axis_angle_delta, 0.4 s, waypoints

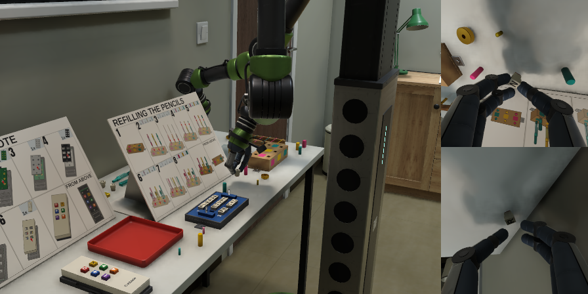R 617 -310 47, 41 -26 -87, 81 54 23, 18, tips 0 -18 145, 12 17 147, -12 17 147. L 255 31 54, 25 -23 -94, 17 97 -20, 6, tips 0 13 145, 12 -14 147, -12 -6 146. Base. Camera -381 1338 604, 44 -84 -31, -88 -47 1

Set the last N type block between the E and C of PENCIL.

right position: 0.0 0.0 0.0; gripper: 1.8; thumb: 0.0 0.0 0.0; index: 0.0 0.0 0.0; middle: 0.0 0.0 -0.1
left position: -2.2 5.5 2.7; rotation: -0.07 0.20 0.98 35.1; gripper: 0.0; thumb: 0.0 -0.3 -0.1; index: 0.0 0.5 -0.1; middle: 0.0 0.0 0.0
base: 0.0 0.0 0.0
